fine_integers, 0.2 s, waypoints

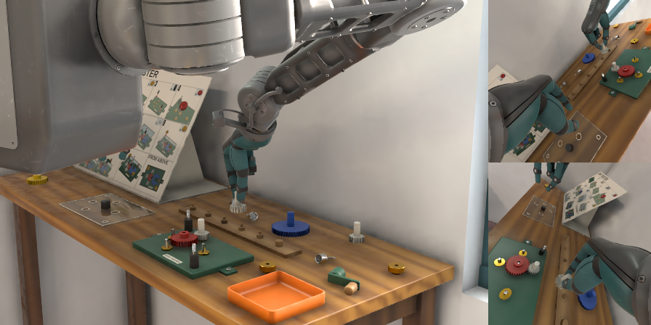R 504 21 900, 0 -1 -100, 60 80 0, 0, tips 15 35 124, 16 56 126, 7 44 64, -10 42 57. L 472 299 944, 0 0 -100, -76 65 0, 12, tips 15 -28 124, 15 -66 126, 7 -43 74, -10 -40 66. Base. Camera -546 -700 1278, 80 54 -24, 56 -83 -1
50440,2126,89967,10006,29758,-81,9,1454,3498,12428,1598,5618,12554,660,4396,6411,-1001,4186,5656,47182,29931,94354,-13177,28483,-23,1214,1524,-2764,12441,1503,-6624,12579,671,-4333,7441,-990,-4036,6580,0,0,0

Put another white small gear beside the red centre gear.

47378,6650,90866,8942,30126,-52,0,1598,4838,11956,1807,4290,12046,659,4493,6246,-1000,4279,5573,47193,29936,94360,-13176,28481,-31,1204,1526,-2723,12438,1490,-6599,12572,666,-4340,7459,-992,-4036,6590,-2,2,3
